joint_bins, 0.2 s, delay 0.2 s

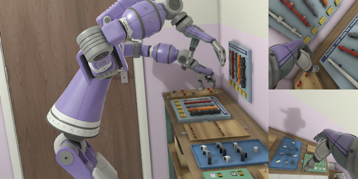R joints 41 112 9 110 96 -76 39, 422 -414 359, 0 0 -100, 96 -29 0, 96, tips 15 -12 123, 21 106 124, 4 106 125, -13 107 122. L joints 94 69 -81 87 68 -36 7, 598 388 59, 17 12 -98, -95 30 -13, 25, tips 16 -19 125, 15 -75 126, 6 -43 74, -10 -41 66. Torso joints 443. Base. Camera 154 -1756 626, 1 97 -25, 100 -3 -8

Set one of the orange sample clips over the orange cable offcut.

128 128 128 128 128 128 128 255 128 128 128 128 128 128 128 128 128 128 128 128 130 115 134 91 149 114 116 68 128 128 128 128 128 128 128 128 128 128 128 128 128 128 128 128
